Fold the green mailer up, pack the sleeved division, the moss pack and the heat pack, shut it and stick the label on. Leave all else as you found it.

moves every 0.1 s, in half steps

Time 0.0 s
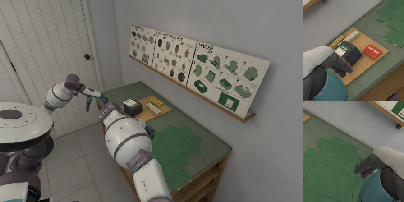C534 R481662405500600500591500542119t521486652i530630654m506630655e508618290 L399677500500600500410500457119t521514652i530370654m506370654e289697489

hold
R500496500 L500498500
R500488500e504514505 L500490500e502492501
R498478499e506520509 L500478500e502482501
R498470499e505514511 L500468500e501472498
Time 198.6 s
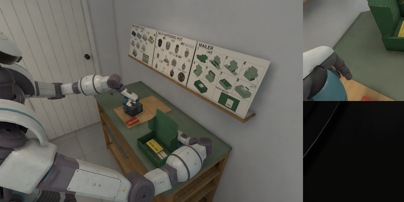C534 R527704438448579532451442564023t521528653i522589654m509555593e485666339 L464684502500600499400500501060t521497653i521387655m509446593e326649509

L500498500500462500500t500511500i500489500
L500498500503462499500t500511499i500490499
L500498500503462499500i500493499
L501500498502462501500t500504500
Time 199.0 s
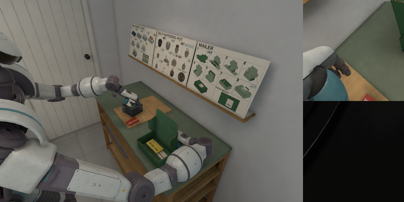C534 R527704438448579532450442564023t521528653i522589654m509555593e485666339 L464684502500600500404500474079t521509653i521375654m509446593e326653507

L502498501500460500500
L502496501500460500500
L500498500502462501500
L500500500502464501500
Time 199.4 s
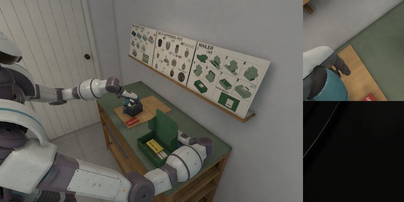C534 R527704438448579532450442564023t521528653i522589654m509555593e485666339 L464683502500600499415500448080t521510653i521374654m509446593e329657504

L501500498502468501500
L500500500502476501500e519510493
L500498500502484501500
hold
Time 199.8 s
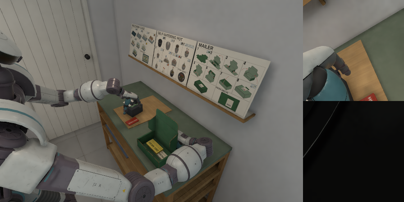C534 R527704438448579532450442564023t521528653i522589654m509555593e485666339 L464683502501600500424500435080t521510653i521374654m509446593e333660502

hold
hold
hold
L497508501
L490538505
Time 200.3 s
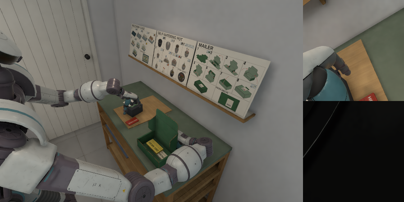C534 R527704438448579532450442564023t521528653i522589654m509555593e485666339 L463684502500600500424500435080t521510653i521374654m509446593e333660502

L481570511
L482590510
L492590505
L498580499
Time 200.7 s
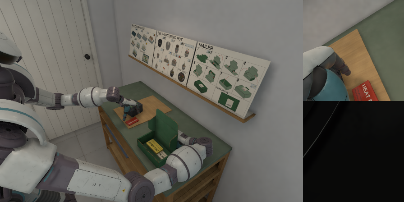C534 R527704438449579532450442564023t521528653i522589654m509555593e484666339 L461702504500600500424499435080t521510653i521374654m509446593e327664498

L501564498e490514486
L500544500
L500528500
L500514500
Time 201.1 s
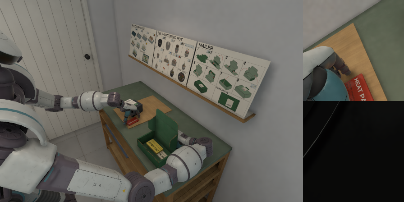C534 R527704438448579532450442564023t521528653i522589654m509555593e485666339 L461710503500600500424500435080t521510653i521374654m509446593e325666496

hold
hold
hold
L503500495t500496500i500507501
L506500490t500495500i500508501
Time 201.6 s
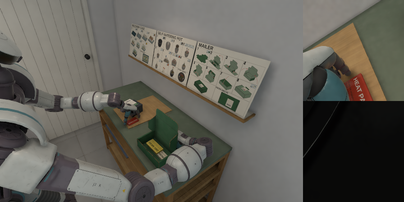C534 R527704438448579532450442564023t521528653i522589654m509555593e485666339 L461710503500600500424500435075t521507653i521378654m509446593e325667495

L508500488t500495500i500507500
L506502490t500495500i500505500
L504504493t500495500i500505500
Lt500495500i500506500
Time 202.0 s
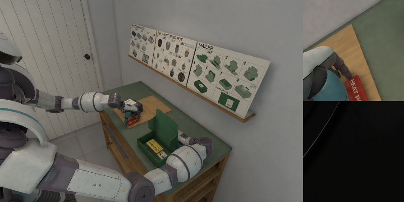C534 R527704438448579532450442564023t521528653i522589654m509555593e485666339 L462710501500600500424500435066t521501653i520384654m509446593e327668495

Lt500495500i501506500
L500504500t500495500i501507501
Lt500499500i501508501
Lt500497500i501506501
Lt500493501i501509501m500500498
Lt500489501i501513501m500501496
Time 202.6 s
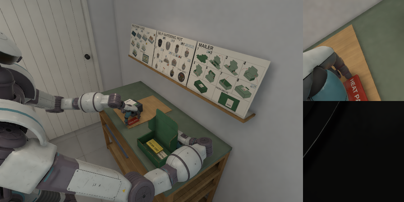C534 R527705438448579532450442564023t521528653i522589654m509555593e484666339 L462710501501600500424501435063t521499653i521386654m509446592e327668494

hold
Lm500500496
Lt501489501m500500496
Lm500500496
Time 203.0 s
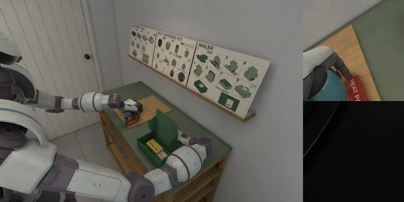C534 R527704438448579532450442564023t521528653i522589654m509555593e484666339 L462710501501600500424501435062t521499653i520387654m509446587e327668494

Lm500500496
hold
Lm500500496
hold
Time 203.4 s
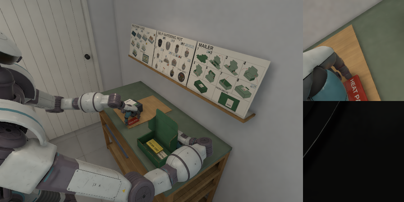C534 R527704438448579532450442564023t521528653i522589654m509555593e484666339 L462710501501600500424501435062t521499653i520387654m509446583e327668494

L500500500
L500476500m500499498
L499444502
L501410503
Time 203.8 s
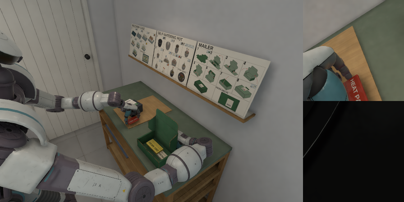C534 R527704438448579532450442564023t521528653i522589654m509555593e485666339 L462705501501600500424500435061t521498653i521388654m509445579e327667496

L500400500e519468529
L500404496499506502500
L500416493499512502500
L498446484499522502500
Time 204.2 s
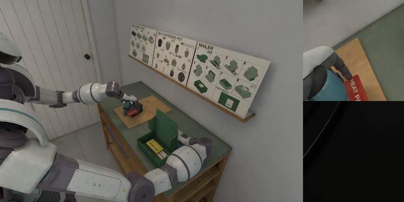C534 R527704438448579532450442564023t521528653i522589654m509555593e485666339 L462686501500600500421500438061t521498653i521388654m509445579e330661501

L498474477500532500500
L498492470500538500500
L498498470500540500500
L499502468499542502500
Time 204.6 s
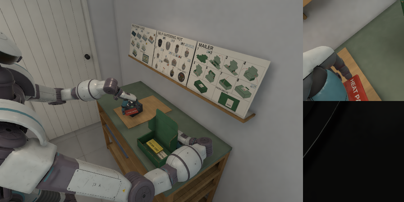C534 R527704438448579532450442564023t521528653i522589654m509555593e485666339 L462683495500600501409500459061t521498653i521388654m509445579e328657504

L499504468497542501500
L498504470498540499500
L498504470498540499500
L498504470497542501500
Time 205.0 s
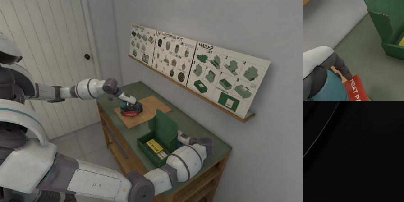C534 R527704438448579532450442564023t521528653i522589654m509555593e485666339 L462683489500600501401500487061t521498653i521388654m509445579e326653506

L498502470497542501500
L500502471498542499500
L499504468498542499500
L499504468497542501500
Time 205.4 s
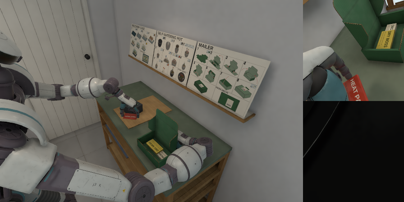C534 R527704438448579532450442564023t521528653i522589654m509555593e485666339 L462684482500600501401500517061t521498653i521388654m509445579e326651508

L500502471499540502500
L501502469499540502500
L499504468497542501500
L498502470497542501500
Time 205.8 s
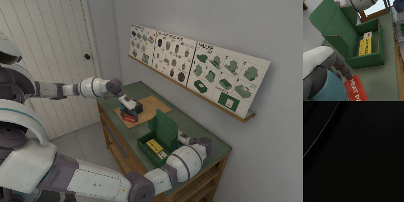C534 R527705438448579532450442564023t521528653i522589654m509555593e485666339 L462684476500600500410500545061t521498653i521388654m509445579e330650509

L498502470500542500500
L499502468500540500500
L501502469499540502500
L505504463499538502500
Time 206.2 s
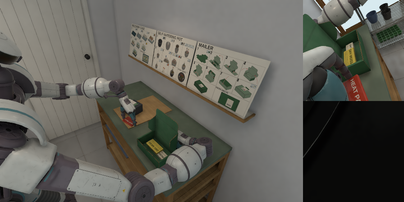C534 R527704438448579532450442564023t521528653i522589654m509555593e485666339 L461685470500600501427500568061t521498653i521388654m509445579e336650509

L511506453499532502500
L526508434499522502500
L540510416500512500500
L553512403
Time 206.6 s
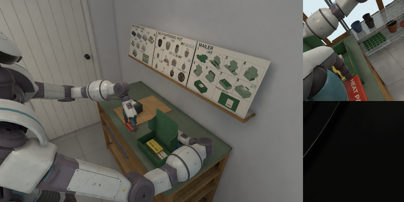C534 R527704438448579532450442564023t521528653i522589654m509555593e485666339 L466686457500600500440500580061t521498653i521388654m509445579e347654506

L556514398
L564508404
L572504411
L580502428
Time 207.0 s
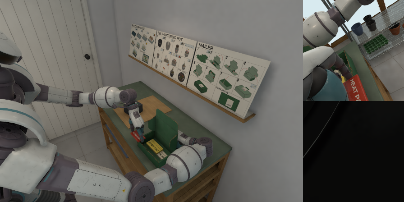C534 R527704438448579532450442564023t521528653i522589654m509555593e485666339 L479688438500600500440499580061t521498653i521388654m509445579e365660498

L584500447
L590498475
L589500495e575486477
L577506507
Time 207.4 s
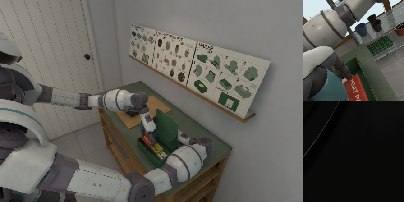C534 R527704438448579532450442564023t521528653i522589654m509555593e485666339 L497688431499600500440499580061t521498653i521388654m509445579e382660491

L560516510
L537534509
L518550509
L505558503
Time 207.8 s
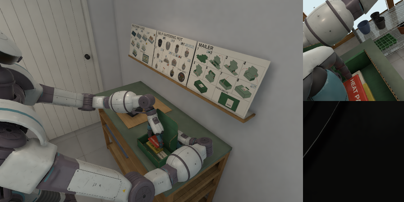C534 R527705438448579532450442564023t521528653i522589654m509555593e485666339 L506695432499600500440500580061t521498653i521388654m509445579e388660488

L502552501
L500538500
L499522502
L499510502
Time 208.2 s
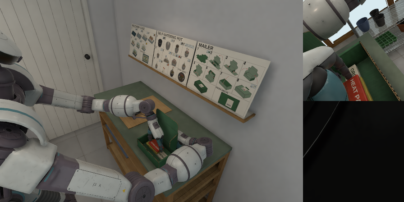C534 R527704438448579532450442564023t521528653i522589654m509555593e485666339 L506703432500600500440500580061t521498653i521388654m509445579e387663486

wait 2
Lt499493501i501508501m500499500
Lt500498500i500503500
Lt500501500i500499500m500501500
Lm500501500
Li500499500
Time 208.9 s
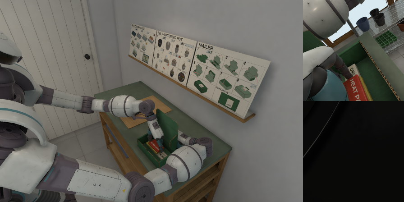C534 R527704438448579532450442564023t521528653i522589654m509555593e484666339 L506703432500600500440500580065t521501653i521385654m509445579e386663486

Lt500501500i500499500
Lt500503500i500497500
Lt500505500i500495500
Lt500503500i500497500
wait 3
L500464500
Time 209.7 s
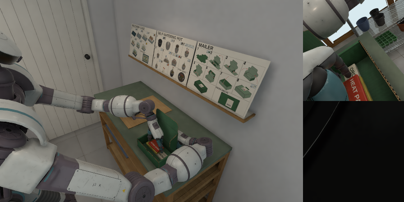C534 R527704438448579532450442564023t521528653i522589654m509555593e485666339 L506703433500600500440500580070t521504653i521382654m509445579e386663486

L500432500
L498420499i500499500m500500504
L493440493t500499500m500500507
L486460489i501499500m500500507
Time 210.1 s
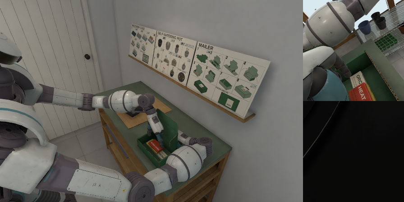C534 R527705438448579532451442564023t521528653i522589654m509555593e485666339 L505690432500600500440500580070t521504653i521381654m509446583e388659488

L483474486m500500508
L481490488m500500507
L485498490
L492500495
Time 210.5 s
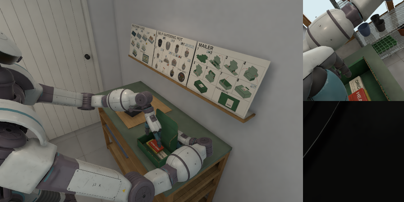C534 R527704438448579532450442564023t521528653i522589654m509555593e485666339 L502687430500600500440500580070t521503653i521380654m509446592e387659489

Lm500500501
hold
hold
R493500500 L501486498498484499500t500497500i500505500
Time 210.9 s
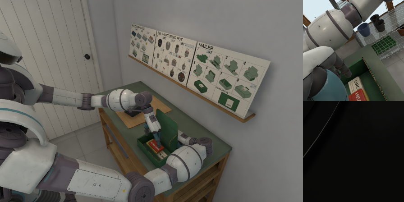C534 R527704438448579532450442564023t521528653i522589654m509555593e485666339 L502687429500600500440500580070t521503653i521380654m509446593e386659489

R487500499 L501474498499470497500t500493500i500508500
R487500499 L498466499500462496500t500491500i500511500
R491500499 L497466498500460496500t500490500i500510500
R496500500 L499466497499460494500t500489500i500511500
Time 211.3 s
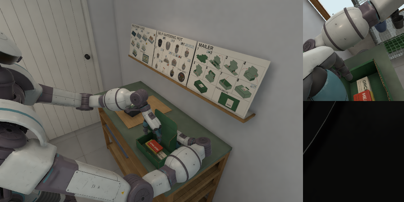C534 R525704438449579532450442564023t521528653i522588654m509555593e483668338 L501681429502600500423501563055t521494653i522392654m509446593e383661490

L501466498499460494500t500489500i500511500
L501468498500462496500t500490500i500511500
L501468498500462496500t500491500i500511500
L499466497500462496500t500491500i500505500
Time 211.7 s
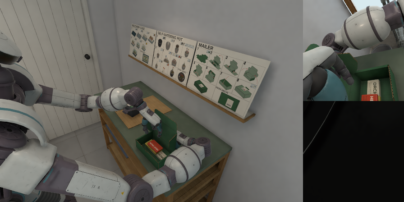C534 R524704438448579532450442564023t521528653i522589654m509555593e483668338 L502674429505600500408504540035t521481653i522406654m509446593e382663489

L499466497500460496500t500491500i500504500
L501466498500460496500t500501500i500501500
L501468498500460496500t501499499i501506499m500500499
L501466498500462496500t500499500i500502500m500500501
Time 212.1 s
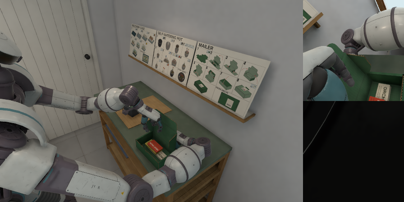C534 R524704438448579532450442564023t521528653i522589654m509555593e483668338 L502667429508600501401508512029t521477653i522410654m509446592e384665485

L499466497500462496500t500499500i500499500
L501466498501462498500t500495500i500502500m500500499e531500482
L499468497501460498500t500498500i500501500m500499500e536498478
L501466498502460497500t500498500i500501500
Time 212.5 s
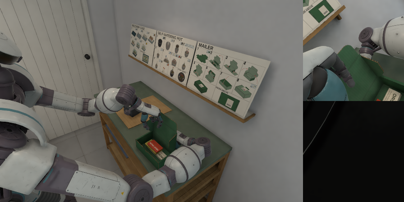C534 R524704438448579532450442564023t521528653i522589654m509555593e483668338 L502660429509600503402510485024t522473653i522412654m509446592e389666481

L502466497502460497500t500495499i500504500m500500498
L502466497502462497500t500499500i500499500m500500501
L502468497501462498500t500496500i500503500m500500499e543490473
L503468499501462498500t500502500i500498500m500500502e545474489
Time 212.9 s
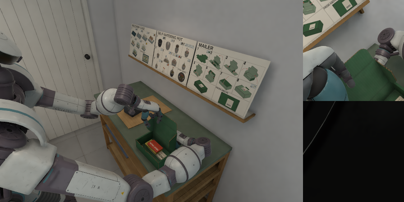C534 R524704438448579532450442564023t521528653i522589654m509555593e483668338 L502654428511599505410512458021t522470653i522413654m509445592e397666475

L510464506501466498500e549458505
L525462521503474499500e546446518
L541462536503482499500e540432533
L557466551e529436536
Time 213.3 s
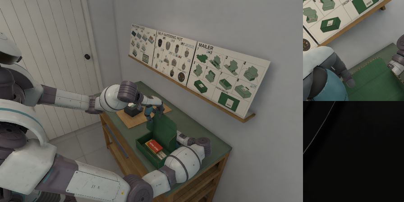C534 R524704438448579532450442564023t521528653i522589654m509555593e483668338 L507646432511599508420514442023t522472653i522412654m509446593e406655478

L562478559502498497500e516456527
L550490549503500495500
L533496533
L515500517
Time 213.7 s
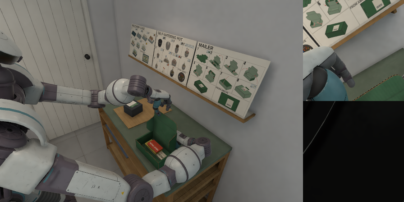C534 R524705438448579532450442564023t521528653i522589654m509555593e483668338 L517643442513599510421516441023t522472653i522412654m509446593e408649482

hold
hold
hold
L497520498501498498500t500497500i500502500
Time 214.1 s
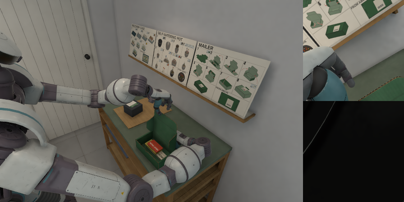C534 R524704438448579532450442564023t521528653i522589654m509555593e483668338 L518643443513599510421517441023t522472653i522412654m509446593e408649482

L494540498t500496500i500503500
L492552497500496500500
L493542500t499497500i500503500
R500500500 L494532498t499497500i500503500
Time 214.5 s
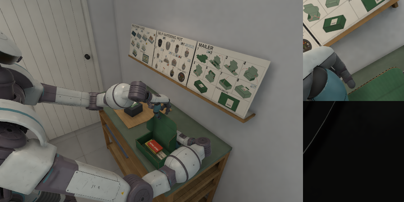C534 R524704438448579532450442564023t521528653i522589654m509555593e483668338 L516651442513598511423517439018t522468653i523415654m509446593e404654481

L496522500500498500500e491506503
L498512499t500497500i500503500
Lt500497500i500503500
Li500503500
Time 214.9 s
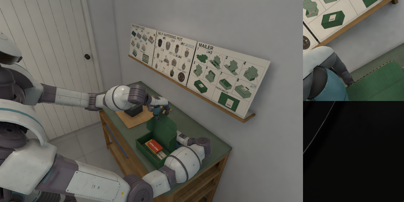C534 R524705438448579532450442564023t521528653i522589654m509555593e483668338 L516654442513598511423517438013t521465653i523418654m509446593e403655481

Lt500497500i500503500
Li500503500
Lt500497500i500503500
Lt500497500i500503500
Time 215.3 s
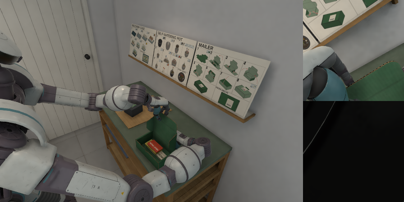C534 R524705438448579532450442564023t521528653i522589654m509555593e483668338 L516654442513598511423517439008t521462653i523422654m509446593e403655481

Li500503500
Lt500497500i500504500
Lt500497500
Li501504500
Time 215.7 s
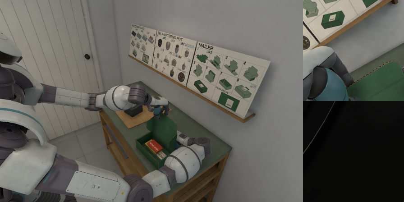C534 R524705438448579532450442564023t521528653i522589654m509555593e483668338 L516654442513598511423517439002t522458653i524426655m509446593e403655481

Lt500497500i501504500
Lt500497500
Lt500497500i500504500
Lt500497500i500504500
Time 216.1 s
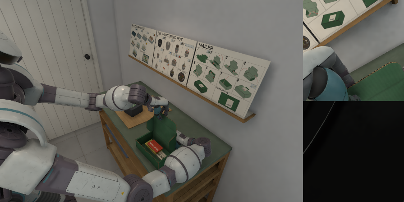C534 R524705438448579532450442564023t521528653i522589654m509555593e483668338 L516654442513598511423517439000t522455653i525430655m509446593e403655481

Lt499497500i500504500
Lt500497500i501504500
Lt499500500i500501500
Lt501495498i501506497m500500498
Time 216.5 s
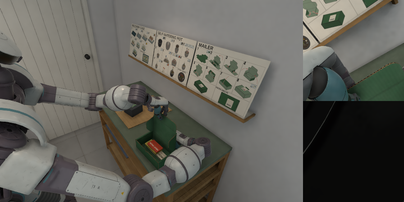C534 R524704438448579532450442564023t521528653i522589654m509555593e483668338 L516654442513598511423517439000t521453653i525432655m509446593e403655481

Lt501490496i502511495m500501496
Lt501487496i502513495
Lt501488496m500500496
Lm500500496
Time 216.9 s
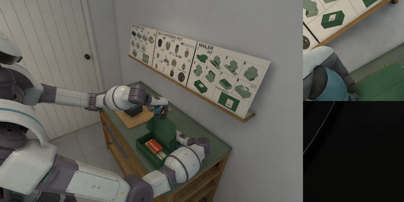C534 R524705438448579532450442564023t521528653i522589654m509555593e483668338 L516655442513598511423517438000t522452652i525434654m509446589e403655481

Lm500500496
Lm500500496
hold
L500500500501500498500m500500496
